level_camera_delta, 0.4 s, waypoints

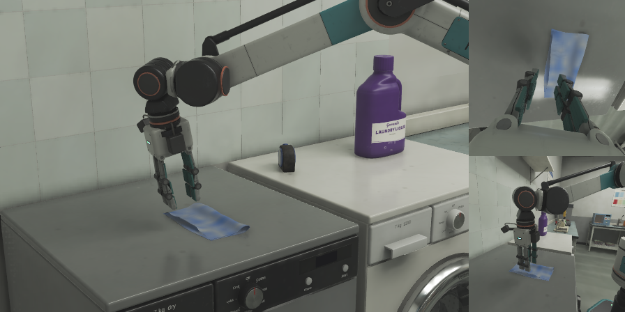R -120 470 1380, 15 98 10, 87 -18 45, 42. Camera 552, 0 27 96, 100 1 0

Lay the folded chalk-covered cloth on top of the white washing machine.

R527500490501549507504
